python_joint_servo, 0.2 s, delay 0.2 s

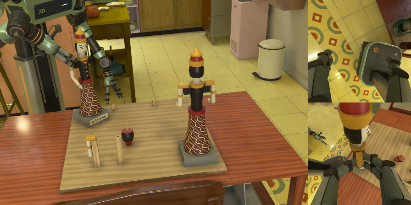R joints 18 47 110 88 -94 45, 486 -265 1108, 19 64 -74, 95 -30 -2, 10, tips 0 -13 145, 12 14 147, -12 13 146. L joints -40 17 72 57 -20 62, 107 339 578, 29 -13 -95, 16 -97 19, 126, tips 0 75 145, 12 -74 147, -12 -74 147. Torso joints 785. Base. Camera 1492 -1103 1571, -53 71 -46, 82 57 -6
right.servo_j([0.315, 0.822, 1.916, 1.542, -1.636, 0.790])
right.gripper.move(0.010)
right.move_thumb(0.000, -0.013, 0.145)
right.move_index(0.012, 0.014, 0.147)
right.move_middle(-0.012, 0.013, 0.146)
left.servo_j([-0.697, 0.301, 1.248, 0.988, -0.353, 1.087])
left.gripper.move(0.126)
left.move_thumb(0.000, 0.075, 0.145)
left.move_index(0.012, -0.074, 0.147)
left.move_middle(-0.012, -0.074, 0.147)
torso.move(0.785)
base.move(0.000, 0.000, 0.000)

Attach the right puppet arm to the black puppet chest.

right.servo_j([0.298, 0.832, 1.923, 1.543, -1.611, 0.785])
right.gripper.move(0.000)
right.move_thumb(0.000, 0.001, 0.139)
right.move_index(0.012, 0.002, 0.142)
right.move_middle(-0.012, 0.002, 0.142)
